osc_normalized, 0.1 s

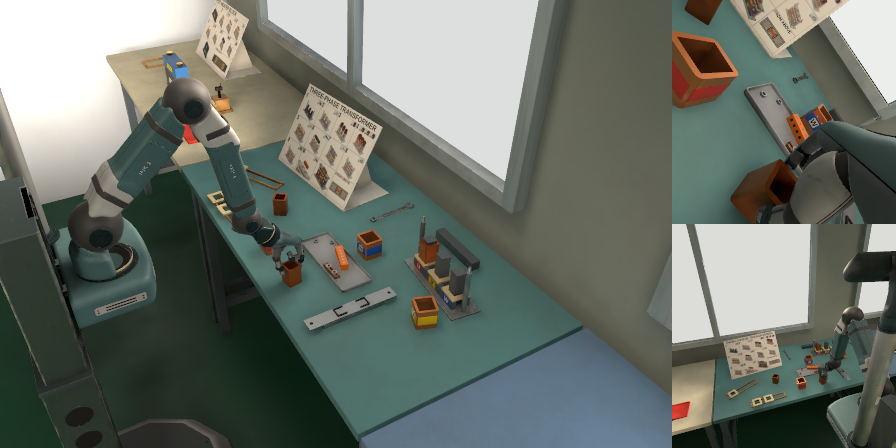R 517 -4 901, 3 -15 -99, 99 17 0, 25, tips 16 19 124, 15 73 126, 6 43 69. Base. Camera -8 -1201 1994, 39 71 -59, 87 -49 -1

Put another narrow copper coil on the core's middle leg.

[0.003, -0.001, -0.001, 0.000, 0.000, 0.000, 0.79, 0.000, 0.000, 0.000, 0.000, 0.000, 0.000, 0.000, 0.000, 0.000, 0.000, 0.000, 0.000]
